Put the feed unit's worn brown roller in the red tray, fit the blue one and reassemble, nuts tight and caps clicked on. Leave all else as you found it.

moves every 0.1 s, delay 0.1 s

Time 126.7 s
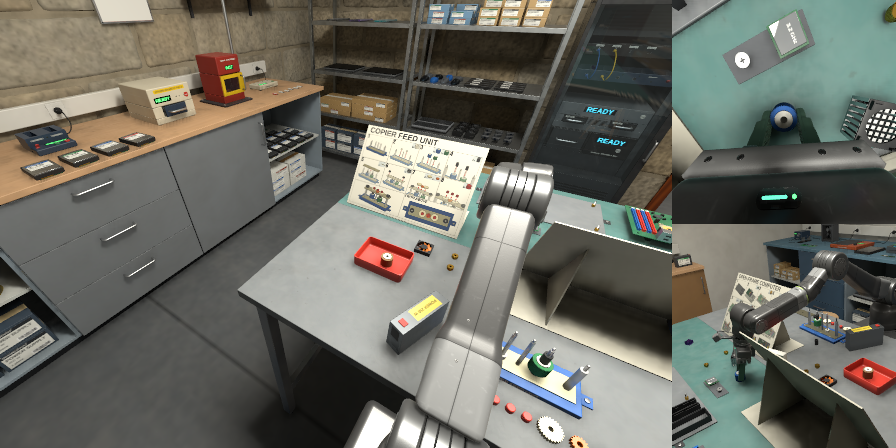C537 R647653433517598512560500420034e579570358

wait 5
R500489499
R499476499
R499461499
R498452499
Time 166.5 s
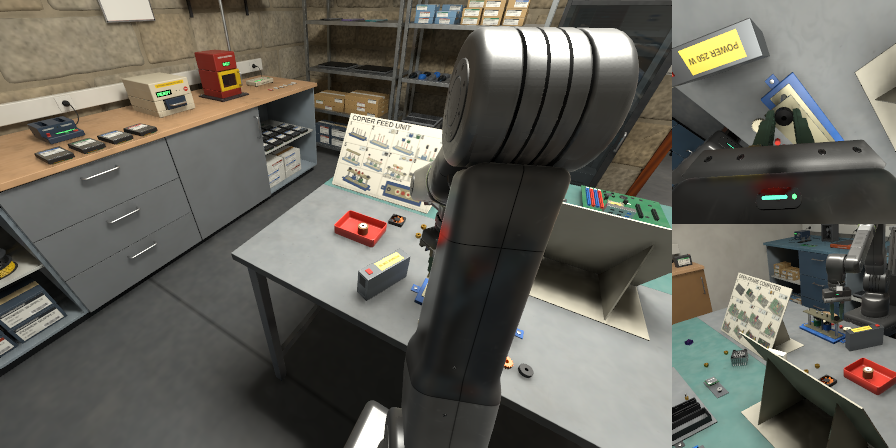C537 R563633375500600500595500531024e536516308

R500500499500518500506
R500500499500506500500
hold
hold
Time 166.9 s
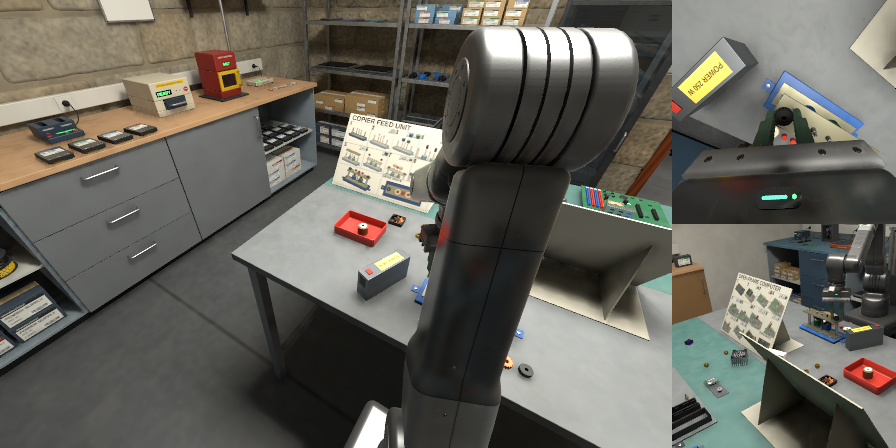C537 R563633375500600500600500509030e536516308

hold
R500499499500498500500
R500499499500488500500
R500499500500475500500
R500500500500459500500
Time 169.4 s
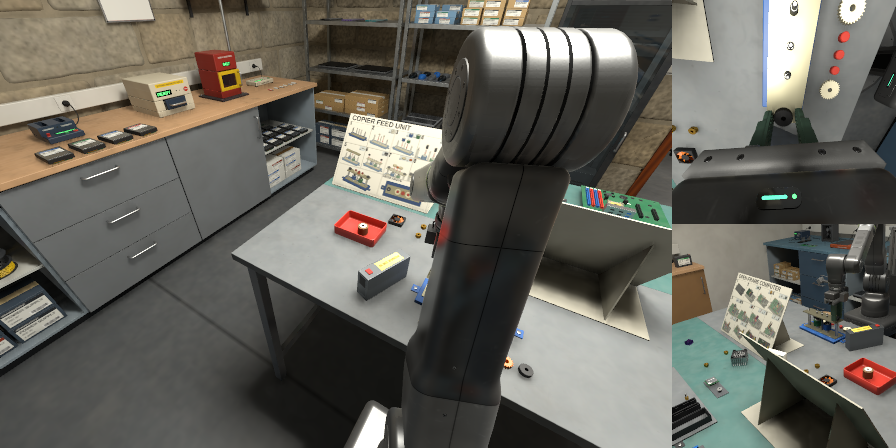C537 R563633375500600500473500404030e536516308

R500499499500442500500
R500499499500442500500
R500500499500444500500
R500500499500454501500
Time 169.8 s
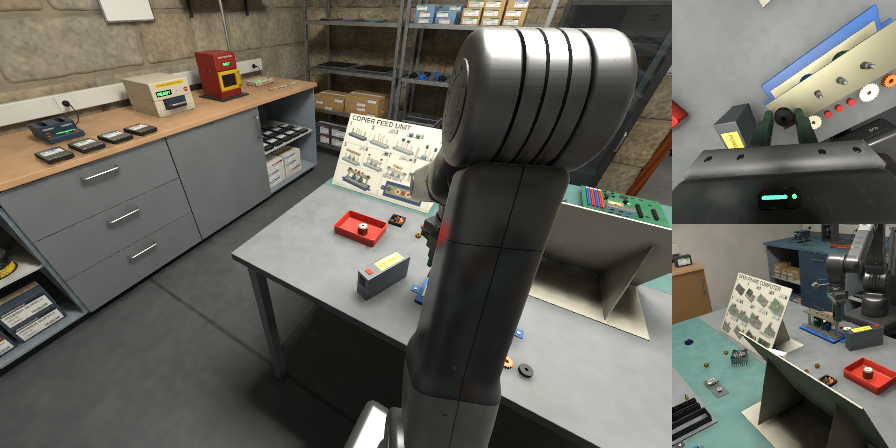C537 R563633375500600500557500418030e536516308

R500500499500467501469
R500499499500480500500
R500499499501491500500
R500499499501497500500
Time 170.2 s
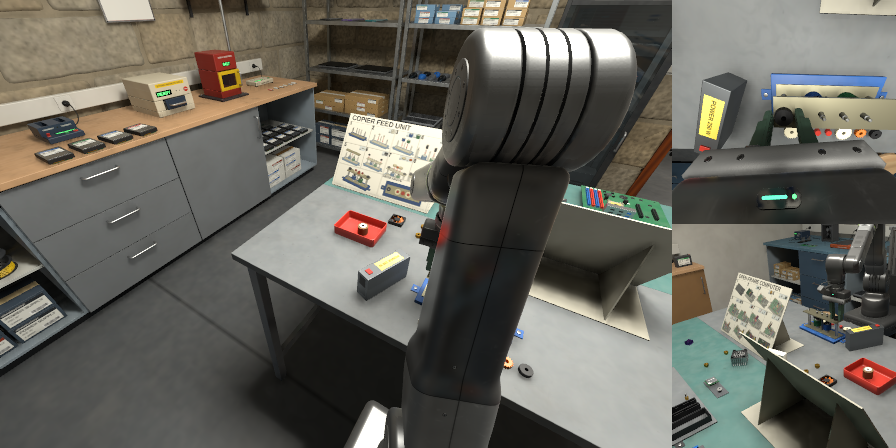C537 R563633375500600499591500459030e536516308

hold
R500500500
hold
hold
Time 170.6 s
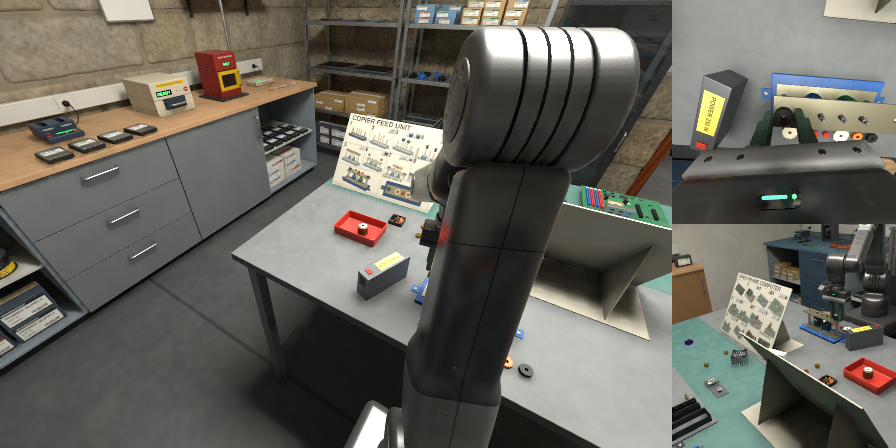C537 R563633375500600500592500461030e536516308

hold
hold
R500499499500513500500
R500499499500527500500
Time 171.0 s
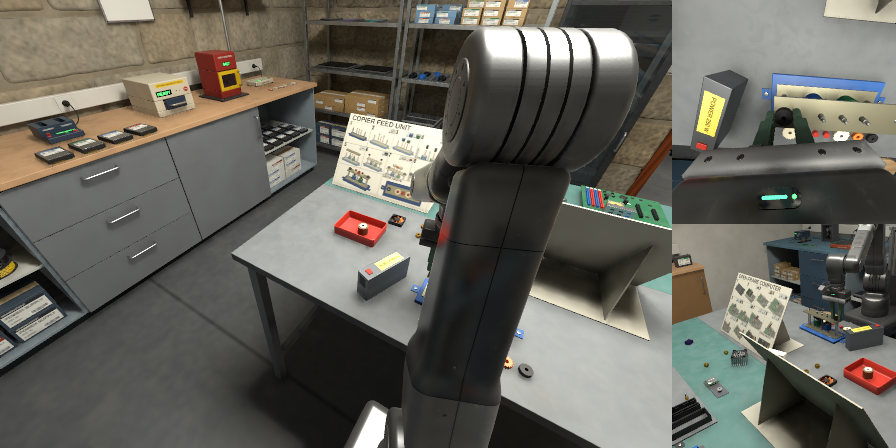C537 R563633375500600500591500459025e536516308

R500499499500541500500
R500499499500552500500
R500500499500558500500
R500500499500559500500
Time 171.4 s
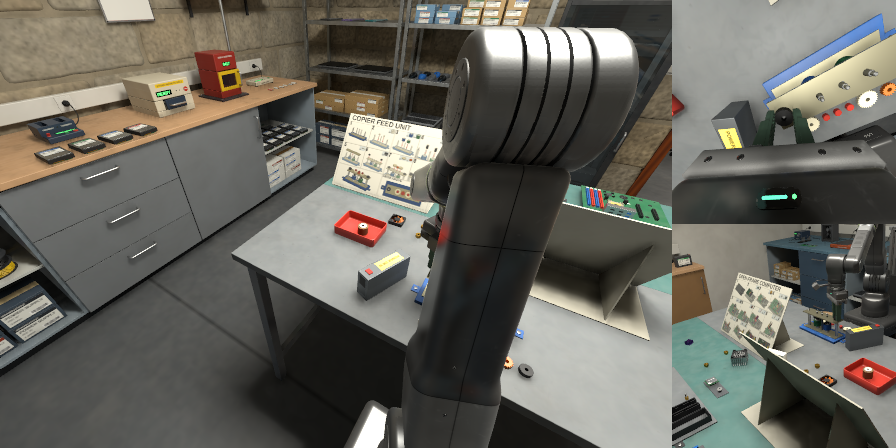C537 R563633375500600500545500411025e536516308

R500499499500559500500
R500499499500558500500
R500499499500558500500
R500499499500559500500
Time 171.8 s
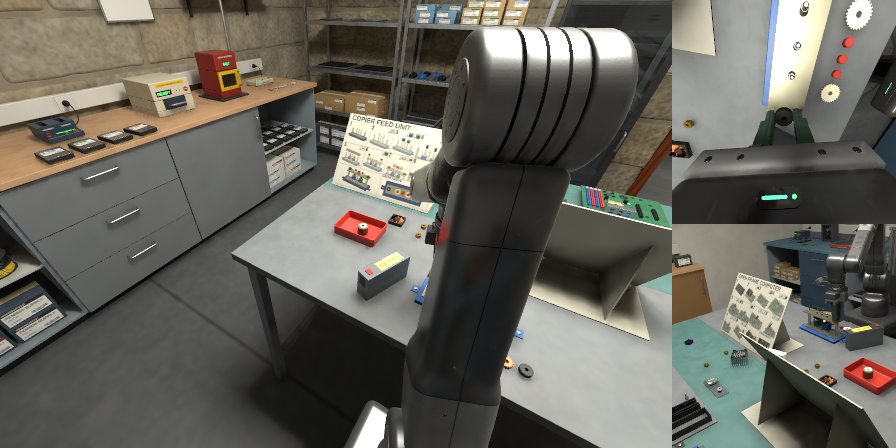C537 R563633375500600500459500409025e536516308

R500500499500559500500
R500500499500559500500
R500500498500559500500
R500500498500559500500
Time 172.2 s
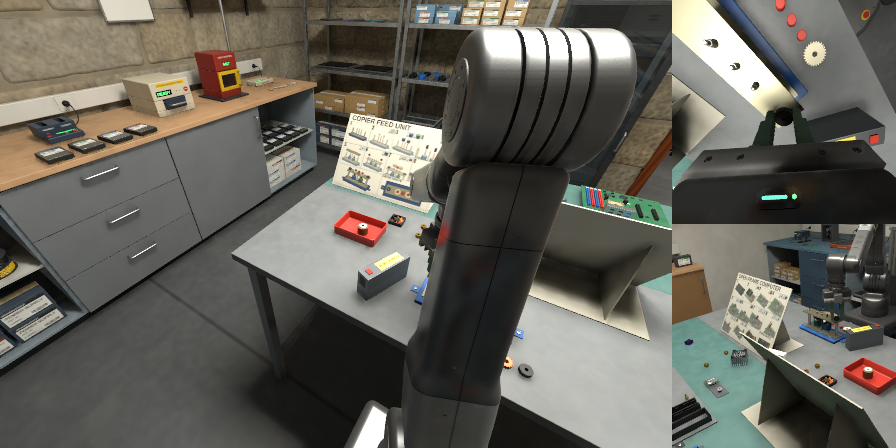C537 R563633375500600500403500475025e536516308

R500500498500559500500
R500499498500559500500
R500499498500558500500
R500500498500558500500
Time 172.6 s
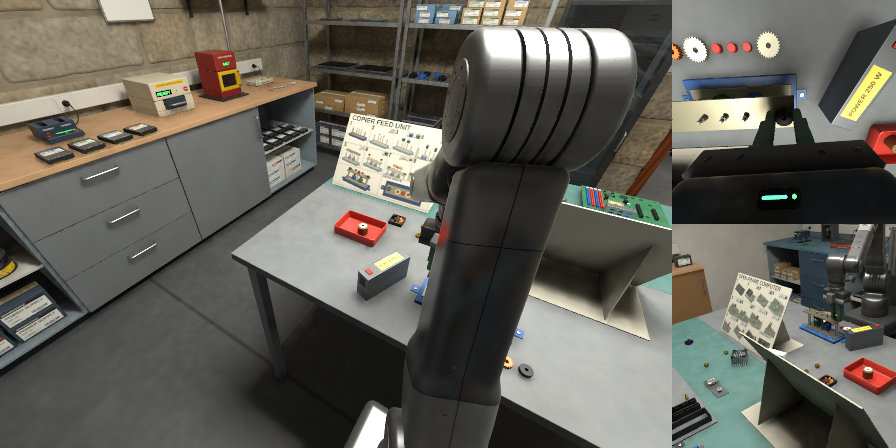C537 R563633375500600500420500560025e536516308

R500500499500559500500
R500500499500559500500
R500499499500559500500
R500499499500559500500
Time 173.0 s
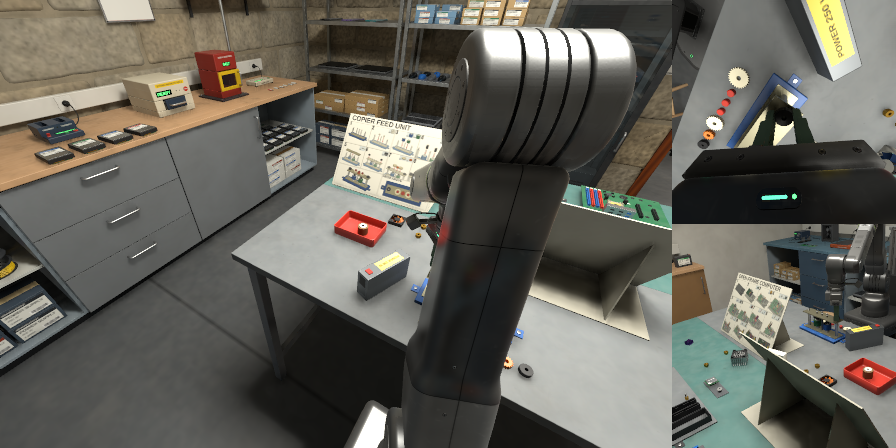C537 R563633375500600500496500600025e536516308

R500499499500559500500
R500499499500559500500
R500500499500558500500
R500500499500556500500
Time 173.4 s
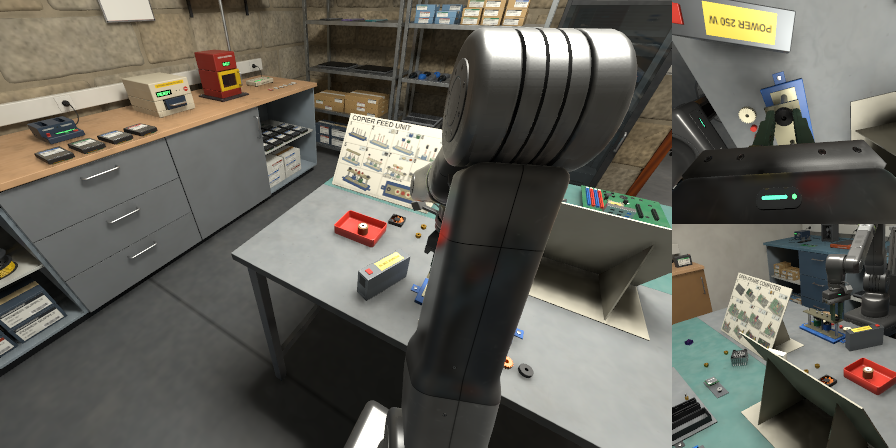C537 R563633375500600500575500566025e536516308

R500499499500547500500
R500499499500534500510
R500499499500518500506
hold
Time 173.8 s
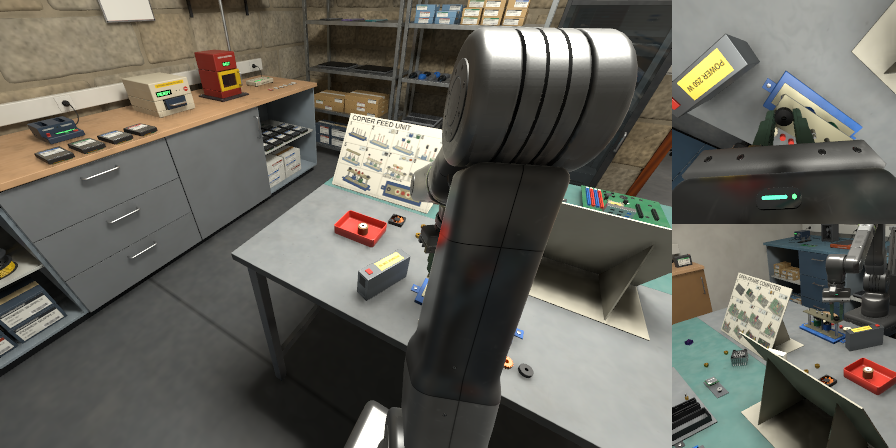C537 R563633375500600500600500510025e536516308

hold
R500500499500498500500
R500500499500487500500
R500500499500474500500
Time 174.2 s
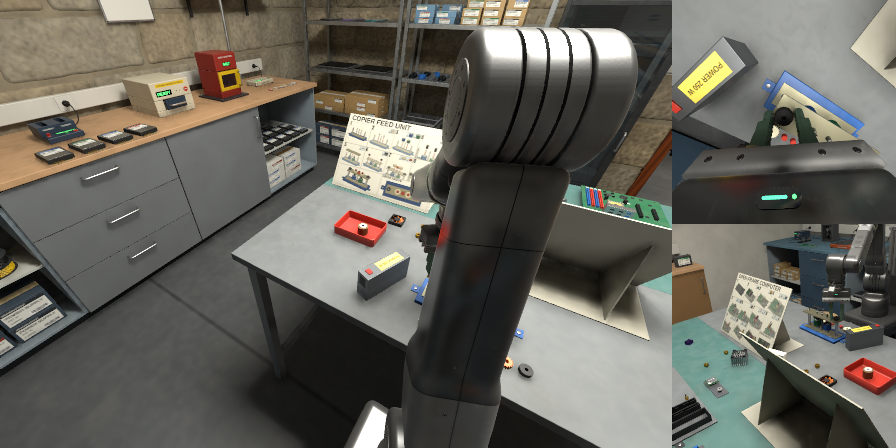C537 R563633375500600500599500511031e536516308

R500500499500460500500
R500499499500448500500
R500499499500443500500
R500499500500442500500
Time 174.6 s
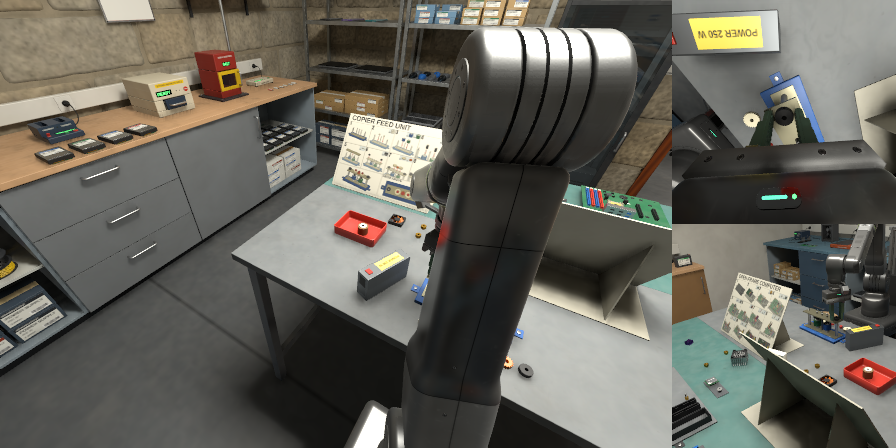C537 R563633375500600500571500570031e536516308

R500500500500441500500
R500500499500441500500
R500500499500442500500
R500499499500442500500
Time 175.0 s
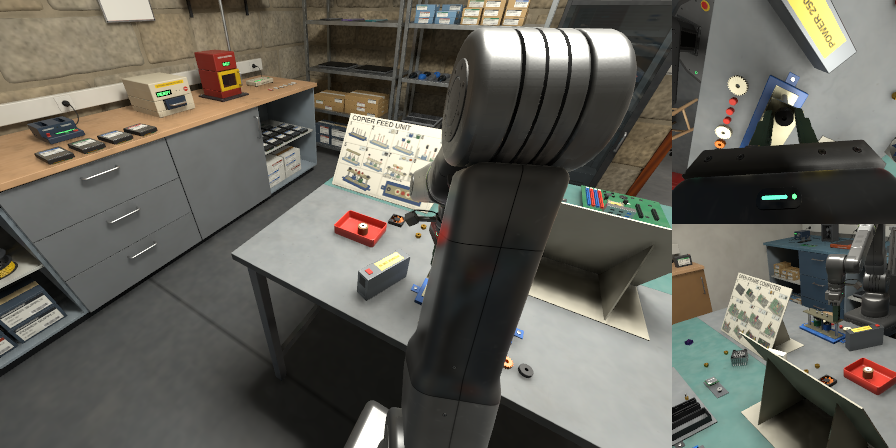C537 R563633375500600500491500600031e536516308

R500499499500442500500
R500499499500442500500
R500500499500442500500
R500500499500442500500
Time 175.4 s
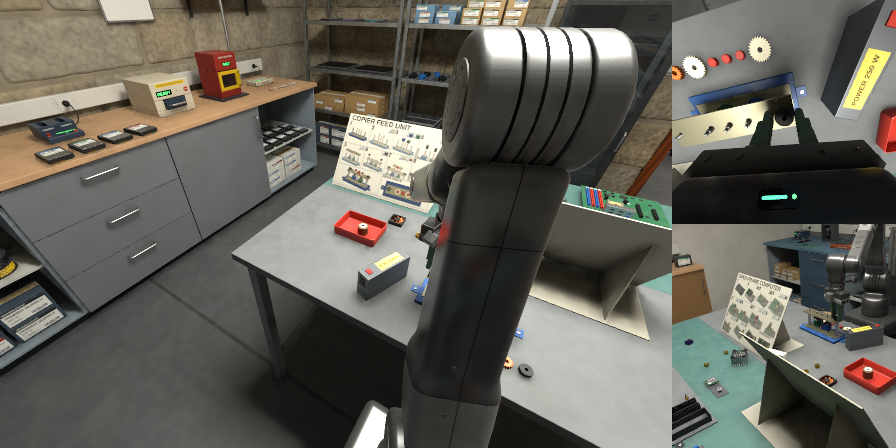C537 R563633375500600500417500556031e536516308

R500500499500442500500
R500499500500442500500
R500499500500441500500
R500500499500441500500
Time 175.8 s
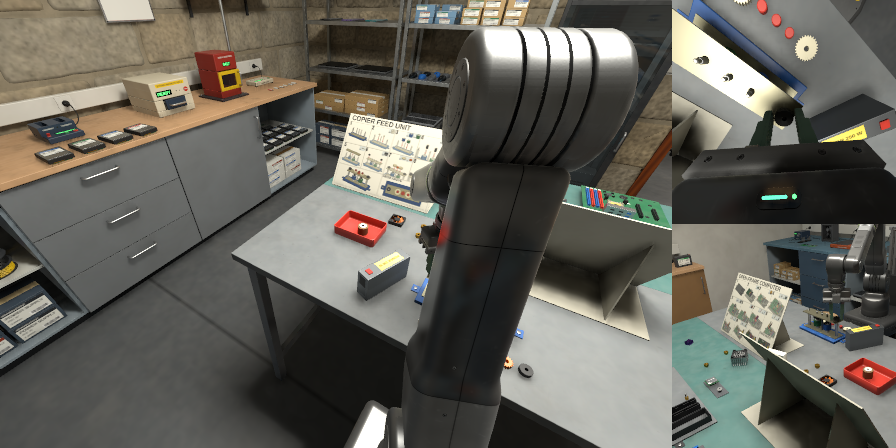C537 R563633375500600500404500471031e536516308

R500500499500442500500
R500499499500442500500
R500499499500442500500
R500500499500442500500
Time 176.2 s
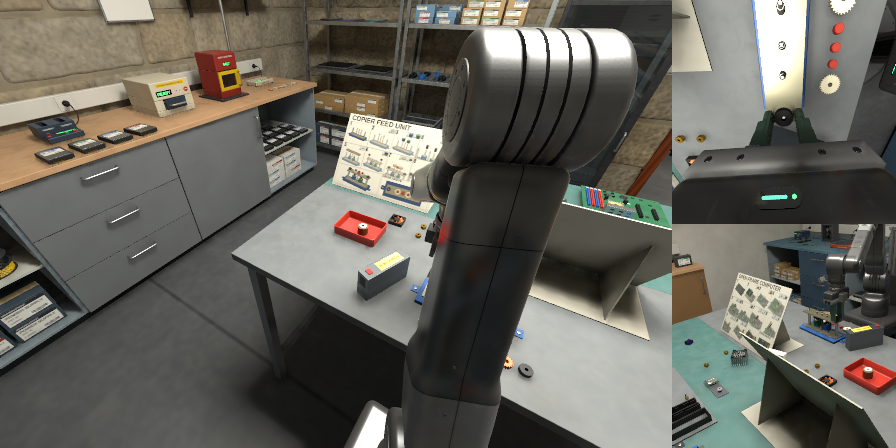C537 R563633375500600500462500408031e536516308

R500500499500442500500
R500499499500442500500
R500499499501442500500
R500500500501443500500
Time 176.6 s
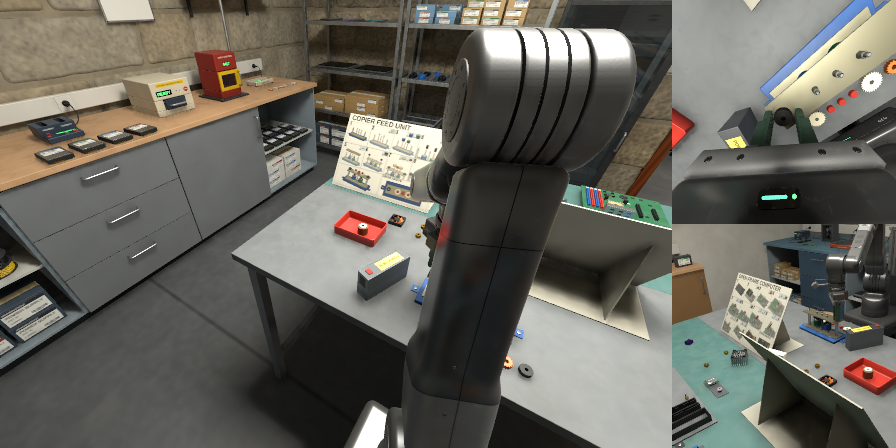C537 R563633375500600500547500412031e536516308

R500500499500454500500
R500499499500467500469
R500499499500480500500
R500500499500491500500
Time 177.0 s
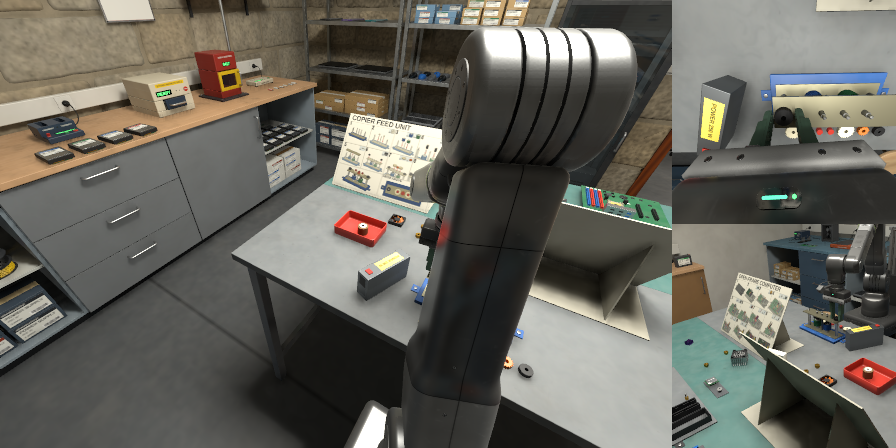C537 R563633375500600500590500456031e536516308

R500500500500497500500
hold
hold
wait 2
R500499499500513500500
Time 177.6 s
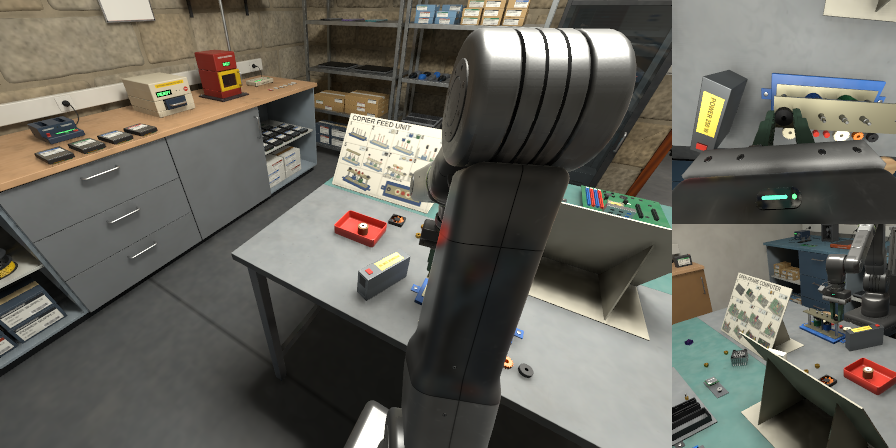C537 R563633375500600500592500461025e536516308

R500499499500527500500
R500499499500541500500
R500499499500552500500
R500499499500558500500
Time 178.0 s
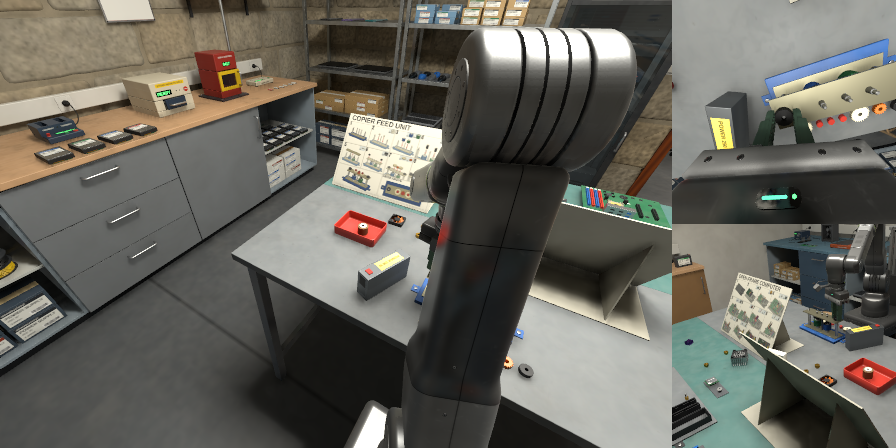C537 R563633375500600500563500423025e536516308

R501499499500559500500
R501499499500558500500
R501499499500558500500
R501499499500559500500
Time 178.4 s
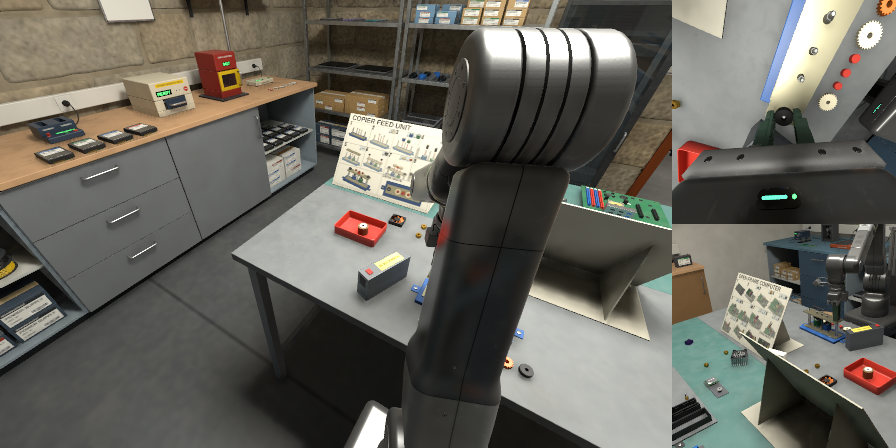C537 R563633375500600500480500402025e536516308

R501499499500559500500
R501499498500559500500
R500499498500559500500
R500499498500558500500
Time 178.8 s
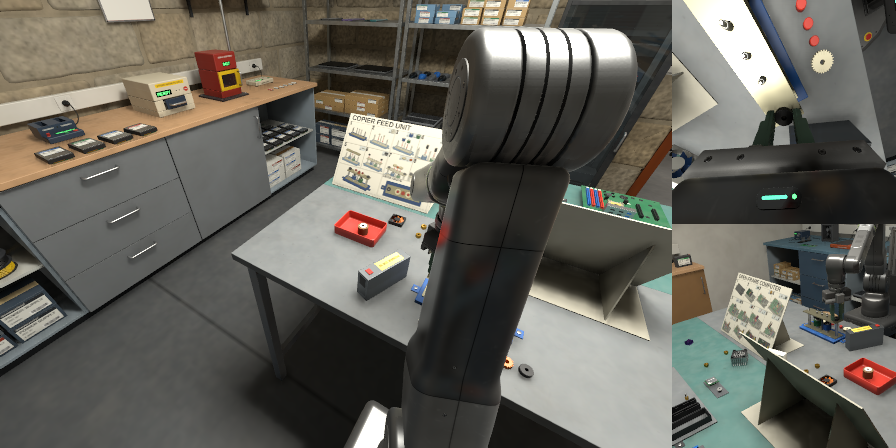C537 R563633375500600500411500455025e536516308

R500499498500558500500
R500499498500559500500
R500499498500559500500
R500499498500558500500
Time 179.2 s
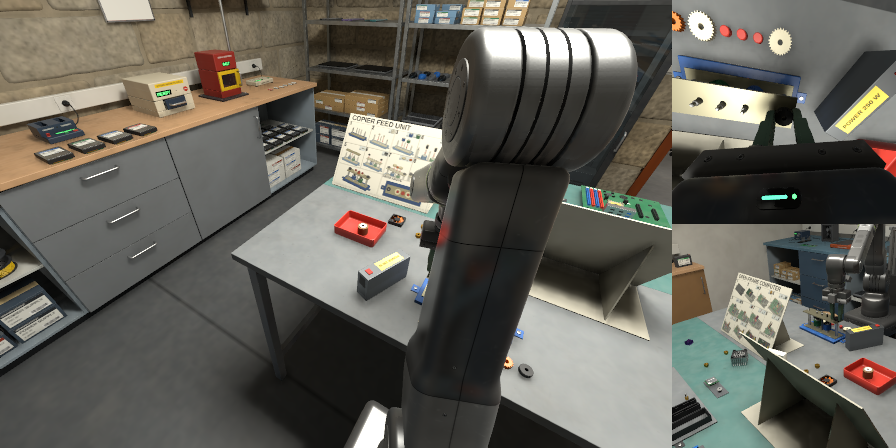C537 R563633375500600500409500541025e536516308

R500499498500558500500
R500499498500559500500
R500499498500559500500
R499499498500559500500
